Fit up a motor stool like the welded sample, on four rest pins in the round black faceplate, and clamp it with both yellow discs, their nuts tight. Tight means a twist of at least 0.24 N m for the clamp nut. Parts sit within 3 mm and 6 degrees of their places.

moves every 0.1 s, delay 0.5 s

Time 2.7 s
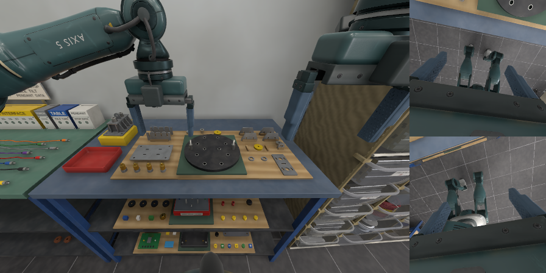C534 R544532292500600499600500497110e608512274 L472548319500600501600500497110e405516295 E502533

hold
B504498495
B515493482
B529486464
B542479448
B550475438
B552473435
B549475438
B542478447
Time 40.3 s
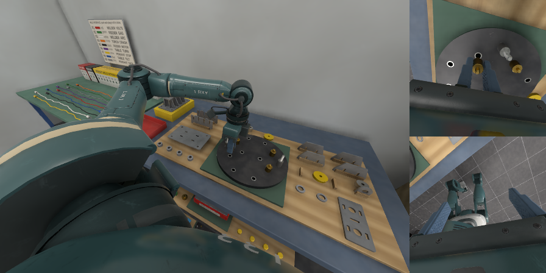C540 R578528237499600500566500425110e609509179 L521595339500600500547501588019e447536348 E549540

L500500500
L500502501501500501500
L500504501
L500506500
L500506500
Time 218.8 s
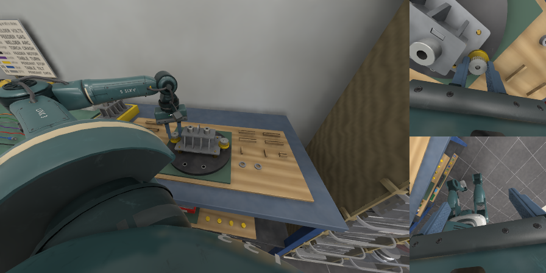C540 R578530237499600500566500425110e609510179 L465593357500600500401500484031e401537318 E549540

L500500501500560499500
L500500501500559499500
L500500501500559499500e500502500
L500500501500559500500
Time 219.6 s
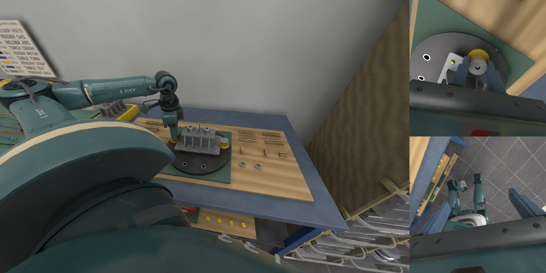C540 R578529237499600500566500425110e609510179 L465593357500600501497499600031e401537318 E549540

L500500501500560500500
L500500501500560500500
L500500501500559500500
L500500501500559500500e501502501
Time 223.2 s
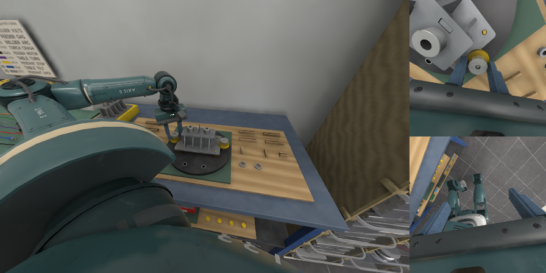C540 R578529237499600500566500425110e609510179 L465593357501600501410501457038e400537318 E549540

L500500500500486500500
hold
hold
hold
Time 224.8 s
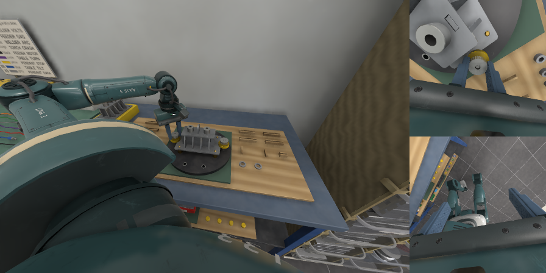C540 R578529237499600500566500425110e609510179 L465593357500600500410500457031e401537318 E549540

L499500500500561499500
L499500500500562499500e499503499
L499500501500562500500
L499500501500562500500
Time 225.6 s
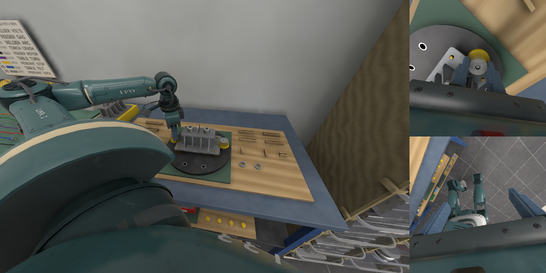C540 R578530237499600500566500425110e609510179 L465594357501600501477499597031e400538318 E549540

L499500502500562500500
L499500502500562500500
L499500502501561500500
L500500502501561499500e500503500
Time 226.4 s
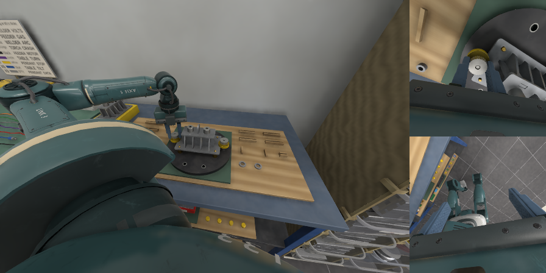C540 R578529237499600500566500425110e609510179 L465594357500600500599500514031e401537318 E549540

L500500499500502500500
L500500499500496500500
L500500500500476500500
L500500500500453500500e500501500
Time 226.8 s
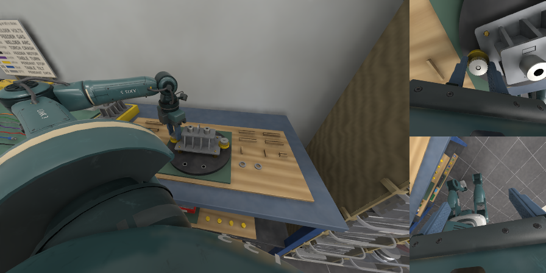C540 R578529237499600500566500425110e609510179 L465594357500600500570500428041e401538318 E549540

L500500500500441500500
L500500500500439500500
L500500500500438500500
L500500500500438500500e501502501
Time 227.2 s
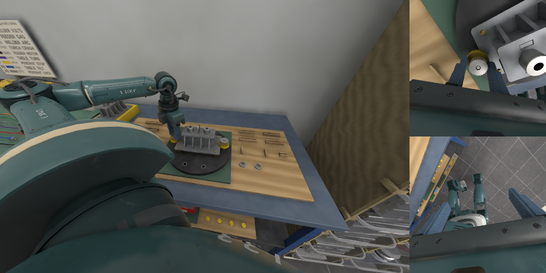C540 R578529237499600500566500425110e609510179 L465594357501600500570500428038e400538318 E549540

L500500500499439500500
L500500500500439500500
L500500500500438500500
L500500500500438500500e500501500
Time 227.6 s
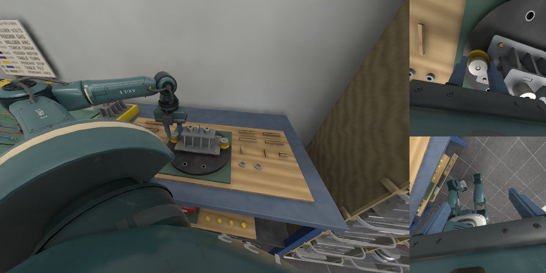C540 R578529237499600500566500425110e609510179 L465594357500600501600500503038e400537318 E549540

L500500500500439500500
L500500500500439500500
L500500500500439500500
L500500500500439500500e501501501
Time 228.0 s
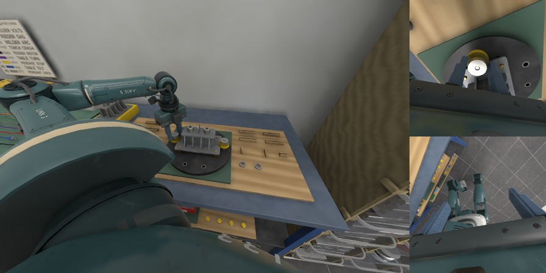C540 R578529237499600500566500425110e609510179 L465594357500600500569499572038e401538318 E549540

L500500500500439500500
L500500500500438500500
L500500500500438500500
L500500500500439500500e501502501
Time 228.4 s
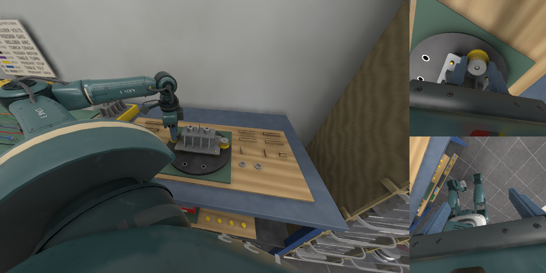C540 R578529237499600500566500425110e609510179 L465594357500600501476499597038e400537318 E549540

L500500500500439500500
L500500500500439500500
L500500500499438500500
L500500500499438500500e501501501
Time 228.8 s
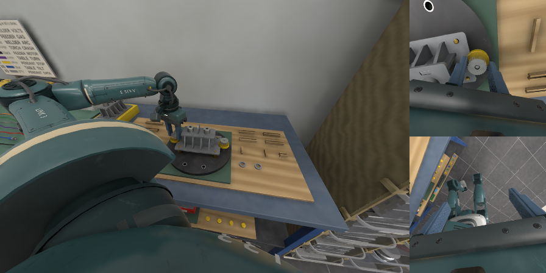C540 R578529237499600500566500425110e609510179 L465594357500600501410500543038e401537318 E549540

L500500500500439500500
L500500500500439500500
L500500500500439500500
L500500500500442500484e501502501
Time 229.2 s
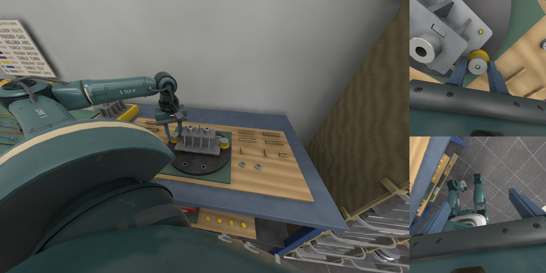C540 R578530237499600500566500425110e609510179 L465594357500600501409501458038e400537318 E549540

L500500500500463500500
L500500500500485500500
hold
hold
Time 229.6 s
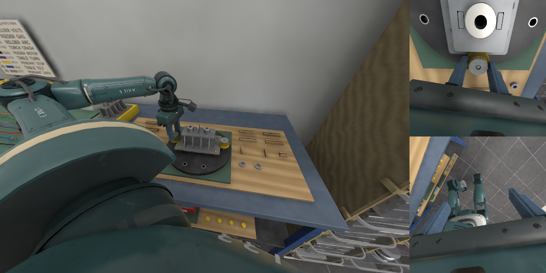C540 R578529237499600500566500425110e609510179 L465593357501600501476501403038e400537318 E549540

hold
L500500501500525500500
L500500501500550500500
L500500501500562500500
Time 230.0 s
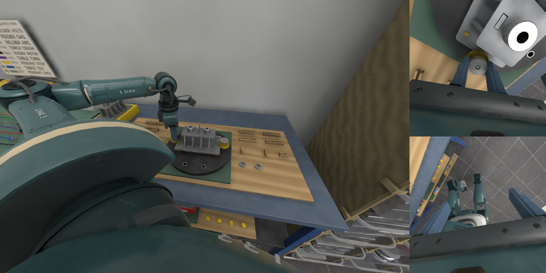C540 R578529237499600500566500425110e609510179 L465594357500600501520500402030e400537318 E549540

L500500501500562500500
L500500501500561500500e499503500
L500500501500561500500
L500500501500561500500
L500500500500562500500
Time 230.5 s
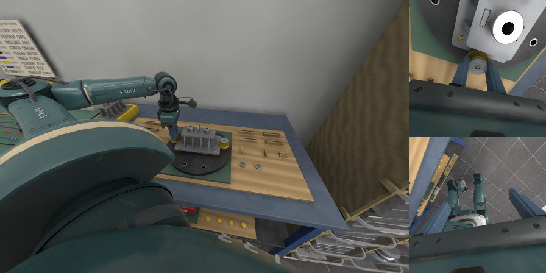C540 R578529237499600500566500425110e609510179 L465594357500600500486500401030e400537318 E549540

L500500500500562499500
L500500500500562499500e500503500
L500500500500561500500
L500500500500561499500
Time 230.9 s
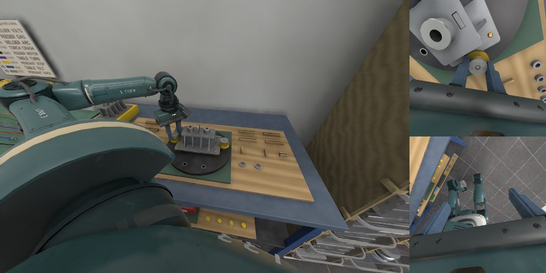C540 R578529237499600500566500425110e609510179 L465594357500600500415500448030e401537318 E549540

L499500501500562499500
L499500501500562499500
L499500501500561499500e499503499
L499500501500562500500
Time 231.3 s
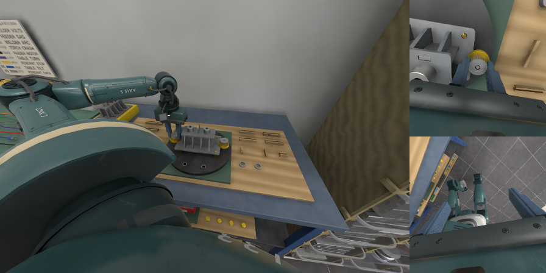C540 R578529237499600500566500425110e609510179 L465594357500600500406500534030e401537318 E549540

L499500501500562500500
L499500501500561500500
L499500501500561500500
L499500501500562500500e499504500
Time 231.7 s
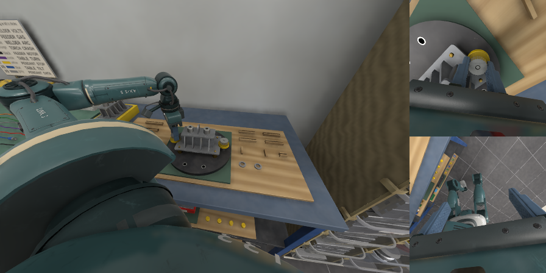C540 R578530237499600500566500425110e609510179 L465594357500600501467500594030e401537318 E549540

L499500501500561500500
L499500502500561500500
L499500502500561500500
L500500502500561500500
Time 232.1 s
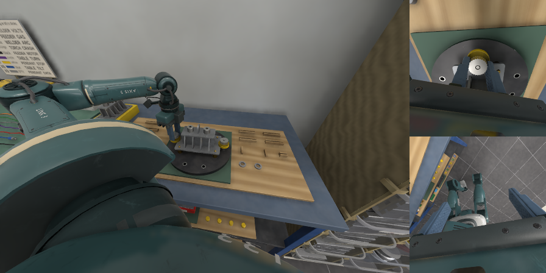C540 R578529237499600500566500425110e609510179 L465594357500600501552499585030e400537318 E549540

L500500502500561499500
L500500502500558499515e500502500
L500500502500537499508
L500500500500515500500
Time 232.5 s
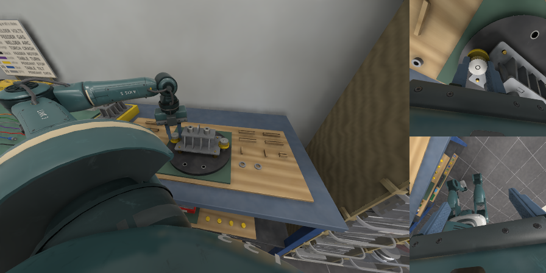C540 R578530237499600500566500425110e609510179 L465594357500600500599500514030e401538318 E549540

hold
L500500499500496500500
L500500500500475500500
L500500500500453500500
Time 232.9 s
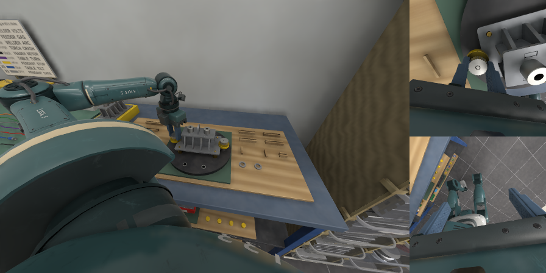C540 R578530237499600500566500425110e609510179 L465594357500600500575500434035e401538318 E549540

L500500500500441500500e500501500
L500500500500439500500
L500500500500438500500
L500500500500438500500
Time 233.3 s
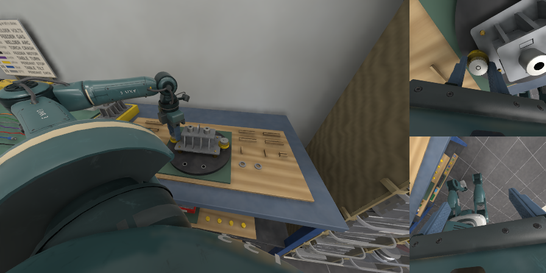C540 R578529237499600500566500425110e609510179 L465594357500600500567500425038e401538318 E549540

L500500500500438500500e501502501
L500500500500439500500
L500500500500439500500
L500500500500439500500
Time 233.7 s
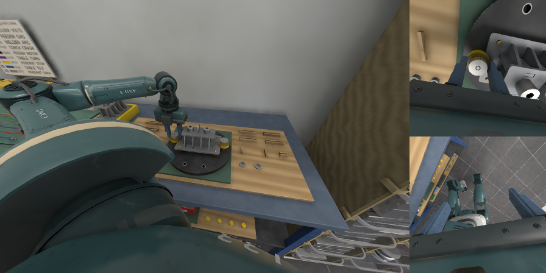C540 R578529237499600500566500425110e609510179 L465594357500600501600500492038e401538318 E549540

L500500500500438500500
L500500500500438500500e501502501
L500500500500438500500
L500500500500439500500
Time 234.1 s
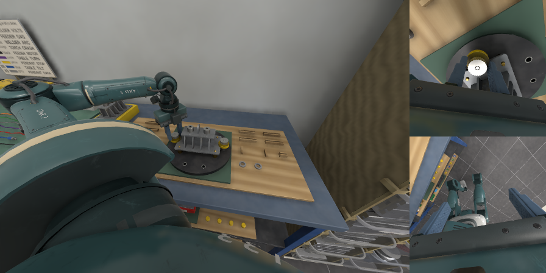C540 R578529237499600500566500425110e609510179 L465594357500600501569499572038e401538318 E549540

L500500500500439500500
L500500500500439500500e500501500
L500500500500439500500
L500500500500438500500
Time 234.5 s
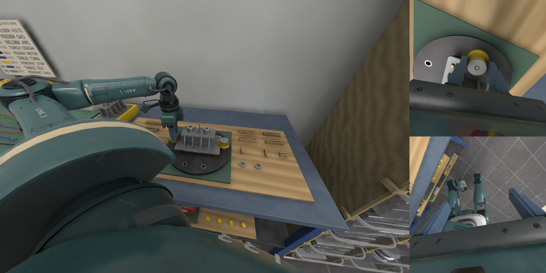C540 R578529237499600500566500425110e609510179 L465594357500600500487500599038e401537318 E549540

L500500500500438500500
L500500500500439500500e501501501
L500500500500439500500
L500500500500438500500
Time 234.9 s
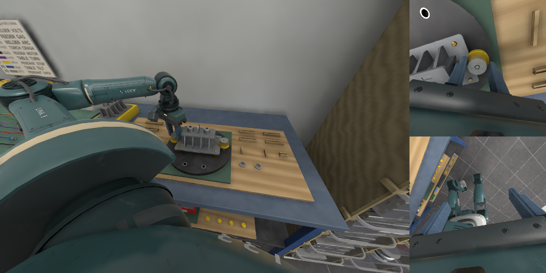C540 R578529237499600500566500425110e609510179 L465594357500600501415500553038e401537318 E549540

L500500500499438500500
L500500500499439500500e501501501
L500500500500439500500
L500500500500442500483
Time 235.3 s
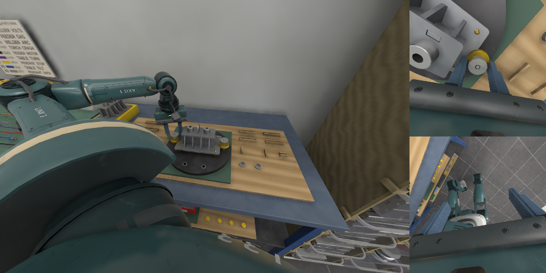C540 R578529237499600500566500425110e609510179 L465594357500600501405501468038e400537318 E549540

L500500500500463500500
L500500500500485500500
hold
hold
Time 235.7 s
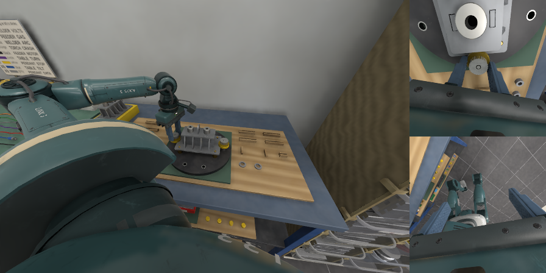C540 R578530237499600500566500425110e609510179 L465594357501600500465500406038e401537318 E549540

hold
hold
hold
hold
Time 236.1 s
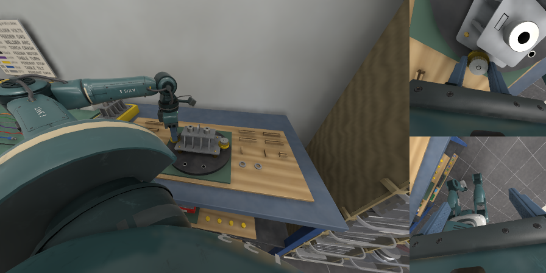C540 R578529237499600500566500425110e609510179 L465594357501600501519501402038e400536318 E549540

hold
L500500501500525500500e499504500
L500500501500549500500
L500500501500561500500
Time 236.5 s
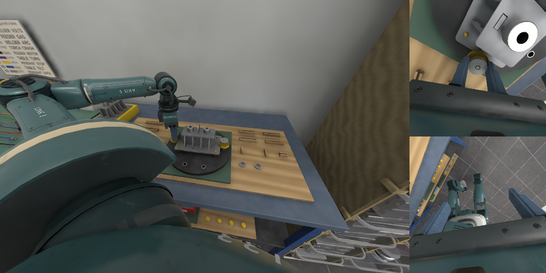C540 R578529237499600500566500425110e609510179 L465594357501600501519500402031e400536318 E549540

L500500501500561500500
L500500501500562500500
L500500501500562500500e499502500
L500500501500562500500
L500500501500562500500
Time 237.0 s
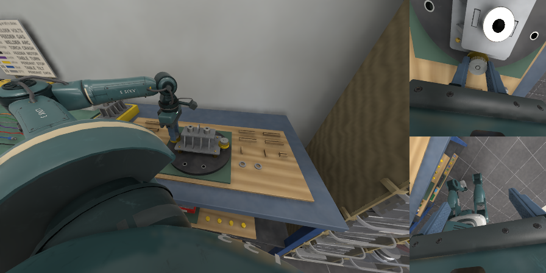C540 R578529237499600500566500425110e609510179 L465594357500600500475500403031e401537318 E549540

L500500501500562499500
L500500501500562499500e500502500
L500500501500562499500
L500500501500561499500
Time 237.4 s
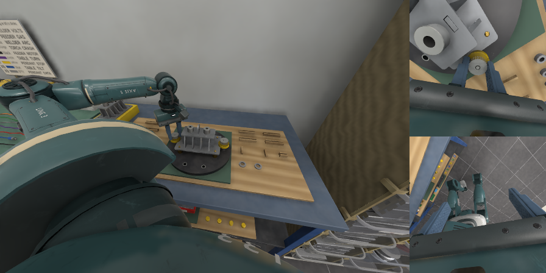C540 R578529237499600500566500425110e609510179 L465594357500600500409500458031e401537318 E549540

L500500501500561499500
L500500501500562499500e499502499
L500500501500562499500
L499500501500562499500
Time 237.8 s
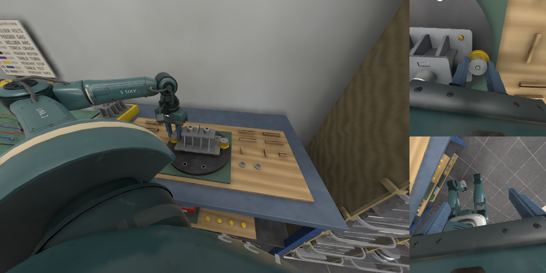C540 R578530237499600500566500425110e609510179 L465594357500600500410500544031e401537318 E549540

L499500501500562500500
L499500501500561500500e501502501
L500500501500561500500
L500500501500562500500
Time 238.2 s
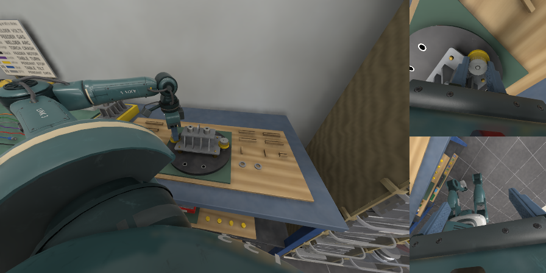C540 R578530237499600500566500425110e609510179 L465594357500600501466499594031e401537318 E549540

L500500501500562500500
L499500501500562500500e501502501
L499500501500562500500
L500500501500562499500
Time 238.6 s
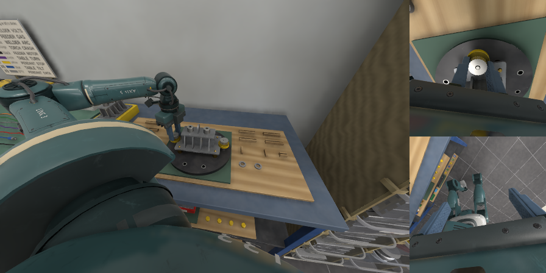C540 R578529237499600500566500425110e609510179 L465594357500600500561499579031e400537318 E549540

L500500501500561499500
L500500501500557499514e500502500
L500500501500537499507
L500501501500515500500
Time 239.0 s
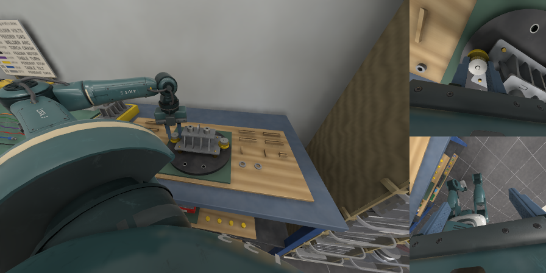C540 R578529237499600500566500425110e609510179 L465594357500600500599500514031e401538318 E549540

hold
L500500500500496500500
L500500500500475500500
L500500500500452500500
